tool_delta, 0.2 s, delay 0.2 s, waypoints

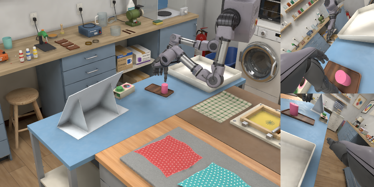R 192 1191 2564, 4 99 -12, -89 -2 -46, 29, tips 55 104 74, 30 141 100, 5 153 101, -20 145 98, -44 122 86. L 148 1090 2193, -2 100 1, 32 2 -95, 83, tips 15 2 124, 25 -96 126, 5 -96 125, -15 -96 122, -37 -92 108. Base. Camera 1212, 0 49 87, 100 0 0

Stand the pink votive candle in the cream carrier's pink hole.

R500500500500500500499t501500501i500502497m500500500r500499500l500500500 L516509504498502503500t500500500i500500500m500500500r500500500l500498499 B500500500
